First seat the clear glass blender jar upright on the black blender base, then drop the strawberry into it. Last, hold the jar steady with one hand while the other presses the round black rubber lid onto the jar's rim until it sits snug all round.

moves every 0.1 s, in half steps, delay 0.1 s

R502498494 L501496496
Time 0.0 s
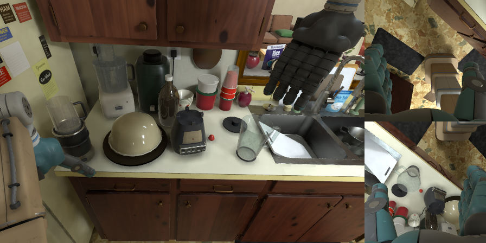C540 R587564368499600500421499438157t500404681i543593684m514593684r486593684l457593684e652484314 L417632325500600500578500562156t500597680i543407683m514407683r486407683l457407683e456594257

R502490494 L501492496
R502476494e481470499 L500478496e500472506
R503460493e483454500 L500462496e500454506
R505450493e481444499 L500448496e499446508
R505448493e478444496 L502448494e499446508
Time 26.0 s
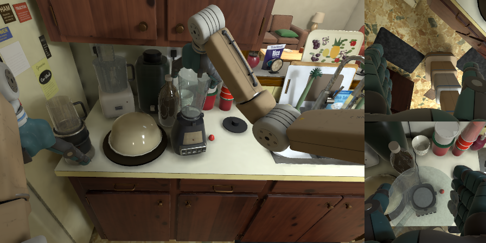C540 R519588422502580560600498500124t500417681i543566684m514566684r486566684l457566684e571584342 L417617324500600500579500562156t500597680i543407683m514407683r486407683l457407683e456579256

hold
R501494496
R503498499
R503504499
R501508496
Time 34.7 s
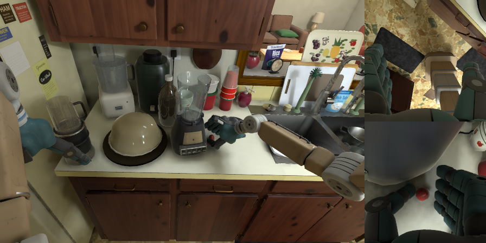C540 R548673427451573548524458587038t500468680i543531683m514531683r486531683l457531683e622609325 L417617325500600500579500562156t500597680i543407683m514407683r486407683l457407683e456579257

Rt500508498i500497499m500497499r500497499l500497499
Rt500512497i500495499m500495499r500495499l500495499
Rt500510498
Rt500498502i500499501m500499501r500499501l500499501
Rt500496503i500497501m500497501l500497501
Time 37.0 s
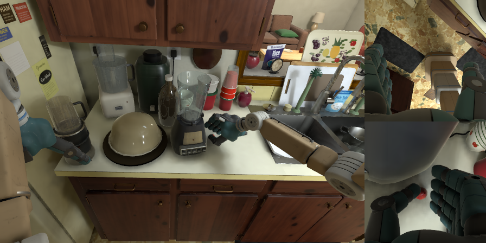C540 R550669428452573549525458587020t500477680i543523683m514523683r486523683l457523683e625609325 L417617325500600500579500562156t500597680i543407683m514407683r486407683l457407683e456579257

Rt500502500
Rt500500501i500498500m500498500r500498500l500498500
Rt500501500i500499500m500499500r500499500l500499500
Rt500502500
Rt500501500
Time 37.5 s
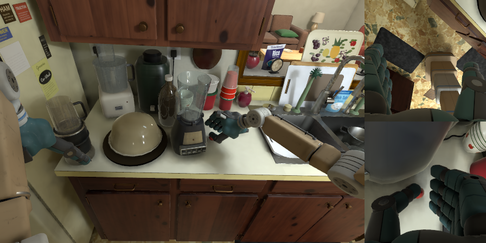C540 R550666428452573549525458587017t500478680i543521683m514521683r486521683l457521683e626608325 L417617325500600500579500562156t500597680i543407683m514407683r486407683l457407683e456579257

R501494496t500503499i500499500m500499500r500499500l500499500
Rt500499500
Rt500499500
Ri500499500m500499500r500499500l500499500
R501492496499502502500t500493500i500505500m500505500r500505500l500505500
R503488497497504503500t500488500i500511500m500511500r500511500l500511500
R508482497492510503500t500483500i500516500m500516500r500516500l500516500
R511476498489516507500t500484500i500515500m500515500r500515500l500515500
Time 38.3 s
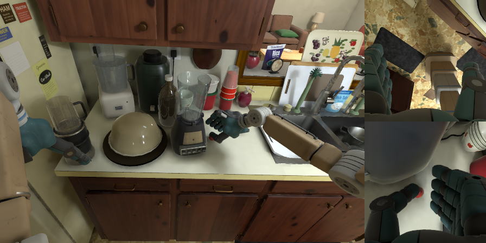C540 R551664428452573548527460587028t500472680i543526683m514526683r486526683l457526683e627608325 L417617325500600500579500562156t500597680i543407683m514407683r486407683l457407683e456579257

R512474496484520509500
R510478495480524507500
R509482499478524507500
R506488500476524506500
R506490500476526506500
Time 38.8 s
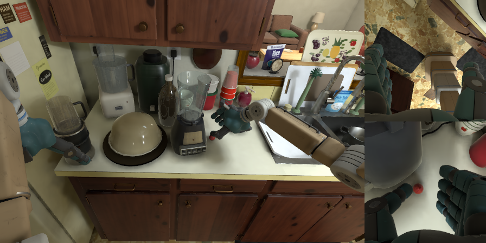C540 R554660428457578545548478585054t500459680i543538683m514538683r486538683l457538683e629605328 L417617325500600500579500562156t500597680i543407683m514407683r486407683l457407683e456579257

R504492500476526506500
R504492500477526504500
R504492500477526504500
R504492501479526505500
R502492501480526503500
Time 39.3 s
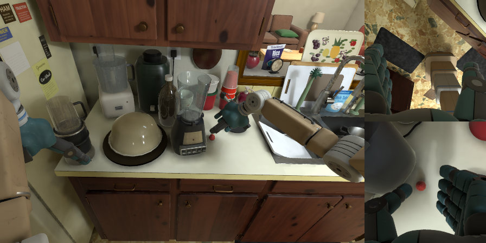C540 R555659429463586537570499572054t500458680i543538683m514538683r486538683l457538683e625602334 L417617325500600500579500562156t500597680i543407683m514407683r486407683l457407683e456579257

R503492499480528503500
R503494499480528503500
R502494501480528501500
R500492500482528502500
R498492499482528502500
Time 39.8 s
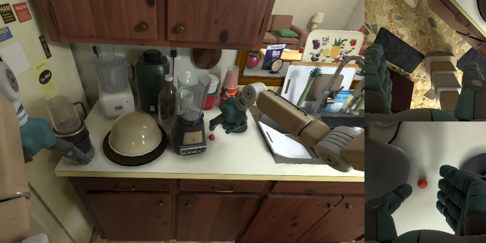C540 R556658430470591528586513549054t500458680i543538683m514538683r486538683l457538683e620598339 L417617325500600500579500562156t500597680i543407683m514407683r486407683l457407683e456579256

R500490500482528502500
R500490500485530501500
R498492499485532501500
R496492499485530501500
R498490499485530501500
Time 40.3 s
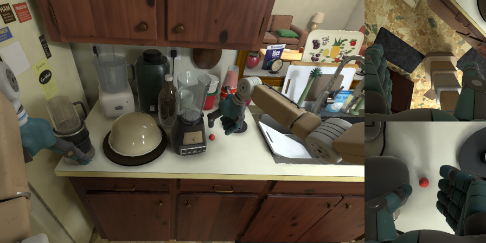C540 R556657431476595521596520520054t500458680i543538683m514538683r486538683l457538683e614595343 L417617325500600500579500562156t500597680i543407683m514407683r486407683l457407683e456579256

R496490499485532501500
R496492499487532500500
R496490499487532500500
R496490499487532500500
R496490499489532500500
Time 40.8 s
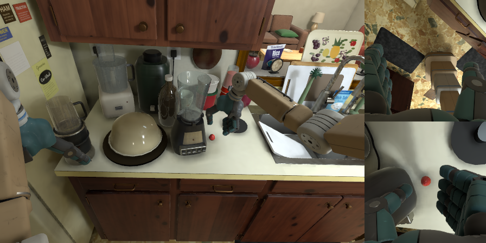C540 R555656431482597514597520486054t500458680i543539683m514539683r486539683l457539683e607590347 L417617325500600500579500562156t500597680i543407683m514407683r486407683l457407683e456579256

R494492498490534498500
R494492498490534498500
R494490498492532499500
R495490496493532497500
R493490495493534497500
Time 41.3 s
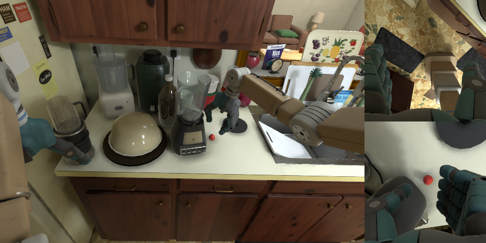C540 R553655432487599510588516455054t500458680i543539683m514539683r486539683l457539683e601586350 L417617325500600500579500562156t500597680i543407683m514407683r486407683l457407683e456579256

R491490495493532497500
R493492491493530497500
R495492492495524496500
R498492493497516497500
R498492493498508499500
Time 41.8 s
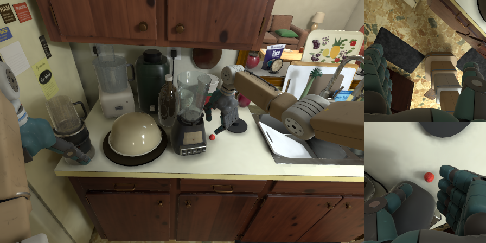C540 R551654432493600506572509432054t500458680i543539683m514539683r486539683l457539683e594582352 L417617325500600500579500562156t500597680i543407683m514407683r486407683l457407683e456579256

hold
hold
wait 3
R500494489
hold
R501494492
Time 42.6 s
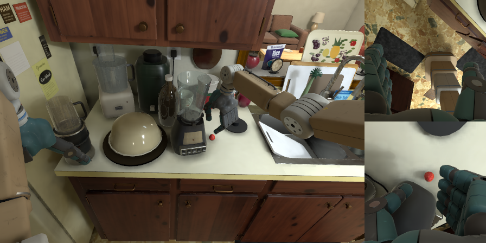C540 R551654431493600506571509430054t500458680i543539683m514539683r486539683l457539683e594581352 L417617325500600500579500562156t500597680i543407683m514407683r486407683l457407683e456579256

hold
hold
R502498494 L500502494
R500510494e480498507 L502514494e498504510
R500528494e480516507 L501530496e498520512
R500542494e478526507 L501542496e500530511
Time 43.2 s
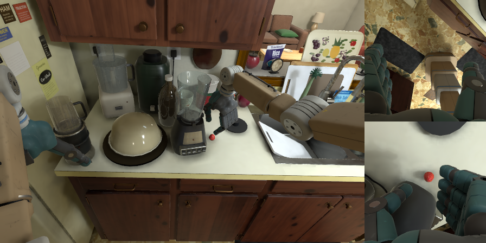C540 R551657431493600506571509430054t500458680i543539683m514539683r486539683l457539683e594583352 L417620325500600500579500562156t500597680i543407683m514407683r486407683l457407683e456581256

R500546496e478526507 L500548496e501532509
R500540494e481526506 L500544496e501530509
R503536493e483526506 L502540494e500528511
R503532493e483524506 L502534494e498526510
R503526493e483522506 L502528494e498524512
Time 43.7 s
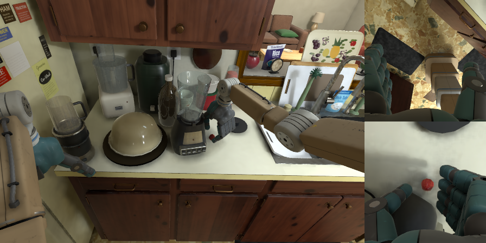C540 R551670431493600506571509430054t500458680i543539683m514539683r486539683l457539683e593594352 L417633325500600500579500562156t500597680i543407683m514407683r486407683l457407683e457593256

R502512494e484514509 L500514496e495512513
hold
hold
hold
R500496494
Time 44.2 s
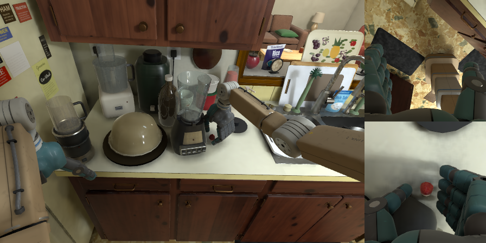C540 R551673431493600506571509430054t500458680i543539683m514539683r486539683l457539683e594601352 L417636325500600500579500562156t500597680i543407683m514407683r486407683l457407683e456598256

hold
R500500494501502498500t500505500i500495500m500495500r500495500l500495500
R503508493
R501510492i500495500m500495500r500495500l500495500
R503508493t500501500i500499500m500499500r500499500l500499500
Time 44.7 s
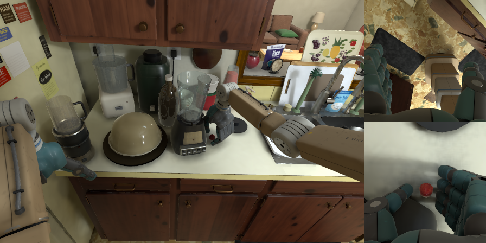C540 R551675431494600506571508430048t500461680i543535683m514535683r486535683l457535683e593601352 L417636325500600500579500562156t500597680i543407683m514407683r486407683l457407683e456598256

R503502493t500507499i500498500m500497500r500498500l500498500
R502502494502502501500t500513497i500495499m500495499r500495499l500495499
Rt500516496i500494499m500494499r500494499l500494499
Ri500494499m500494499r500494499l500494499
Rt500497502i500501501m500501501r500501501l500501501
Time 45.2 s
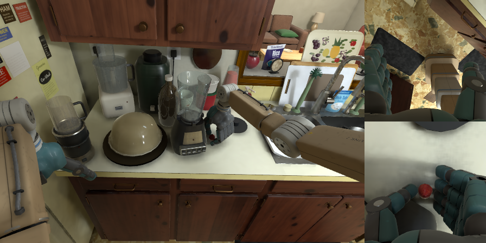C540 R551675431494600505570508429032t500472678i543529683m514529683r486529683l457529683e593600352 L417636325500600500579500562156t500597680i543407683m514407683r486407683l457407683e456598257

R500498494t500499503i500497501m500497501r500497501l500497501
R500496494t500503503i500492501m500492501r500492501l500492501
Rt500502502i500489501m500489501r500489501l500489501
Rt500504500i500496500m500496500r500496500l500496500
Rt500499500i500495500m500495500r500503500l500495500
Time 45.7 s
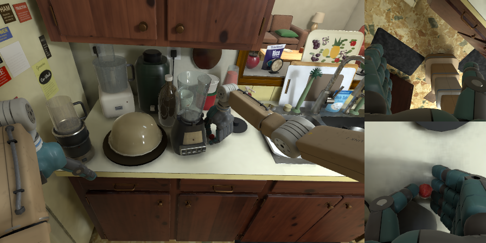C540 R551675431494600506570509429024t500473681i543522684m514522684r486522684l457522684e593601352 L417636325500600500579500562156t500597680i543407683m514407683r486407683l457407683e456598257

Rt500504498i500499499m500499499r500500499l500500499
hold
hold
hold
Rr500499500l500499500
hold
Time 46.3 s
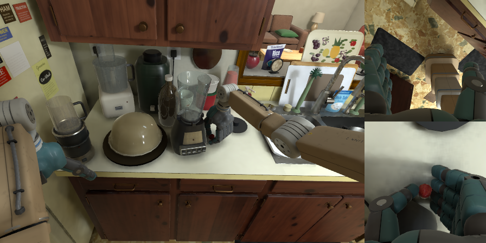C540 R551675431494600506570509429023t500473680i543523683m514522683r486523684l457522683e593601352 L417636325500600500579500562156t500597680i543407683m514407683r486407683l457407683e456598256

hold
R502494494 L501492496
R502480494e481468506 L501480496e500470511
R502462494e481450506 L501464496e500452511
R500446494e481440506 L501450496e498442510
R503440493t500503500e483442506 L500444494e498440512
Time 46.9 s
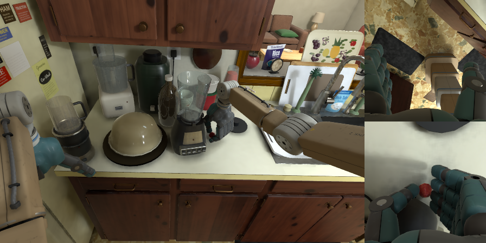C540 R551670431494600506570509429023t500474680i543522684m514522684r486522684l457522684e593597352 L417631325500600500579500562156t500597680i543407683m514407683r486407683l457407683e456594256

R503446493e482442508 L500448496e498442512
R500454494e478440507 L501456496e500444511
R500456494e476440506 L501460496e500446511
R500462494e476440506 L500466496e501448509
R502478494e476452506 L500480496e501462509
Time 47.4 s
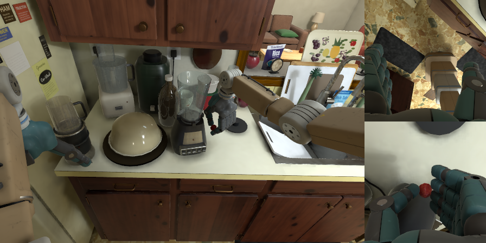C540 R551658431494600506570509429022t500474680i543522684m514522684r486522684l457522684e594586352 L417618325500600500579500562156t500597680i543407683m514407683r486407683l457407683e456582257

L502494494
hold
R500494494
hold
hold
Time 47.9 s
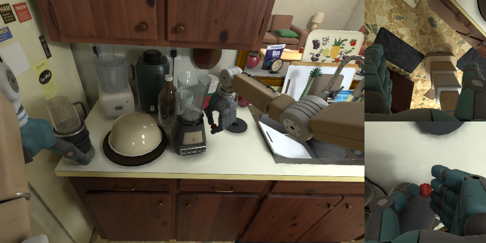C540 R551657431494600506570509429022t500474680i543522684m514522684r486522684l457522684e593582352 L417617325500600500579500562156t500597680i543407683m514407683r486407683l457407683e456579256

R505488493503498499500
R508482495505494498500
R515470493509488499500
R522460491511480498500
R528454487515476495500
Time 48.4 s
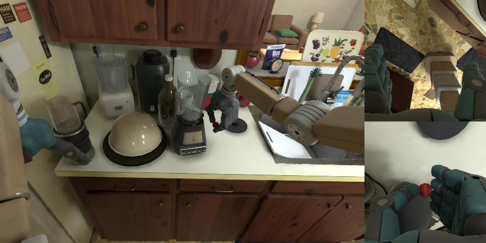C540 R553653431494599511575511435022t500474680i543522684m514522684r486522684l457522684e597585350 L417617325500600500579500562156t500597680i543407683m514407683r486407683l457407683e456579256

R527448485518472492500
R527448480518472492500
R524450477517472489500
R521450474518474487500
R515450471519474488500
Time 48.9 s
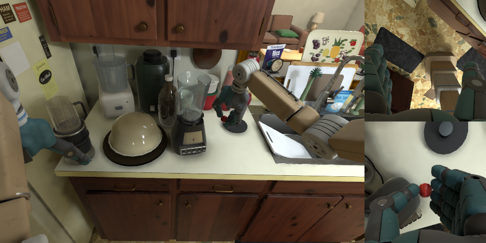C540 R561640427497596526590514459022t500474680i543522684m514522684r486522684l457522684e611593345 L417617325500600500579500562156t500597680i543407683m514407683r486407683l457407683e456579256

R513448471519474488500
R511446472520476486500
R505442474520476486500
R501440475520478486500
R498436478522478487500
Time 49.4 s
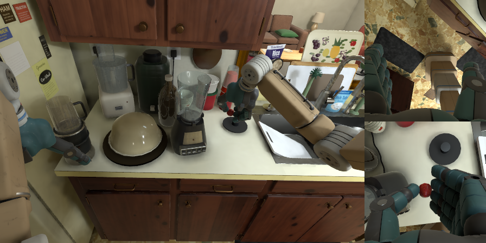C540 R563625421500590544598508485022t500474680i543522684m514522684r486522684l457522684e619598339 L417617325500600500579500562156t500597680i543407683m514407683r486407683l457407683e456579256

R493432478524478488500
R489424479524478488500
R485420477524478488500
R480416480524478488500
R475414480522478487500
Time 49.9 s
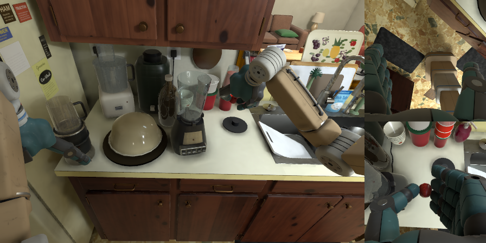C540 R560606416498577563600497507022t500474680i543522684m514522684r486522684l457522684e620600337 L417617325500600500579500562156t500597680i543407683m514407683r486407683l457407683e456579257

R468412482520478486500
R466414483520478486500
R458416486516476487500
R450422492512474485500
R440438501506474483500
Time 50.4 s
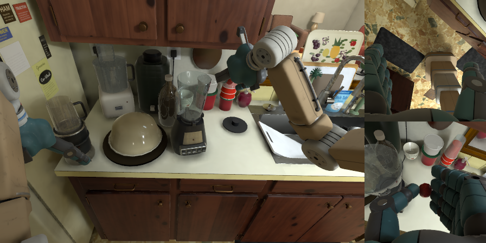C540 R550583413491566574594482528022t500474680i543522684m514522684r486522684l457522684e610598340 L417617325500600500579500562156t500597680i543407683m514407683r486407683l457407683e456579257

R429454507499474480500
R420474513492476482500
R416492518487478484500
R422508515482482485500
R429518512482484485500
